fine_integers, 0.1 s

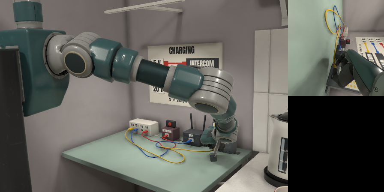R 550 -450 32, 71 -22 -66, 37 92 9, 1, tips 19 35 106, 19 56 107, 6 46 62, -10 43 55, -22 42 50. Base. Camera -595 -589 455, 92 36 -17, 35 -93 -5
55013,-44994,3235,4852,22472,-889,144,1905,3459,10640,1862,5641,10741,609,4564,6218,-992,4316,5536,-2222,4246,5011,0,0,0

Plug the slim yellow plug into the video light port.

55866,-45457,3405,4342,22616,-753,0,2061,4275,10146,1990,5029,10419,611,4567,6188,-1011,4342,5610,-2222,4146,5111,-4,-6,0
